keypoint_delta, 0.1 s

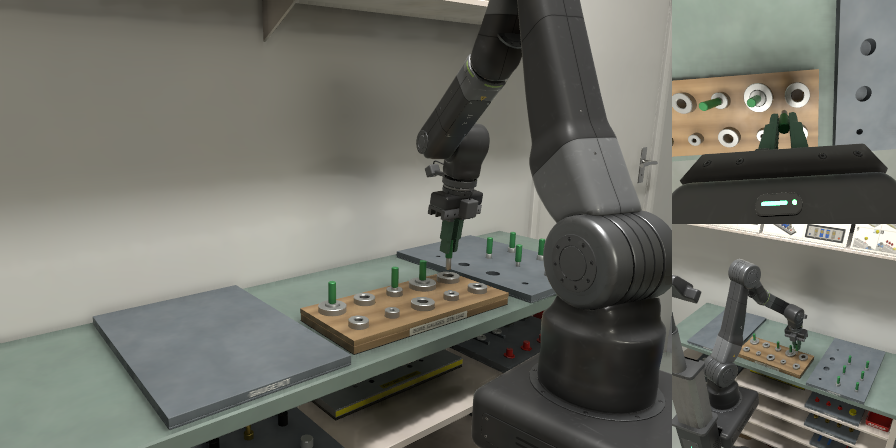R 240 306 1107, -8 99 12, 82 0 58, 14. Base. Camera 420, 0 23 97, 100 0 0

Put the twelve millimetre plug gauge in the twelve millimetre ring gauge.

R495500456511501507489501491 B500500500
